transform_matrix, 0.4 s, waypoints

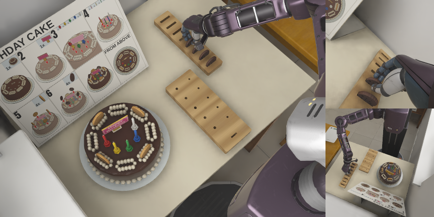R 536 -311 43, 2 0 -100, 100 -9 2, 12, tips 13 27 105, 20 51 106, 6 51 106, -8 34 55, -18 33 50. Base. Camera 140 213 991, 28 -28 -92, -72 -70 -1
matrix: 0.088 0.996 0.018 0.536 0.996 -0.088 0.000 -0.311 0.002 0.018 -1.000 0.043; gripper: 0.012; thumb: 0.013 0.027 0.105; index: 0.020 0.051 0.106; middle: 0.006 0.051 0.106; ring: -0.008 0.034 0.055; little: -0.018 0.033 0.050
base: 0.000 0.000 0.000

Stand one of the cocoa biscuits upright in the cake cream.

matrix: 0.089 0.996 0.018 0.536 0.996 -0.089 0.000 -0.311 0.002 0.018 -1.000 0.043; gripper: 0.000; thumb: 0.013 0.034 0.104; index: 0.020 0.046 0.105; middle: 0.006 0.045 0.105
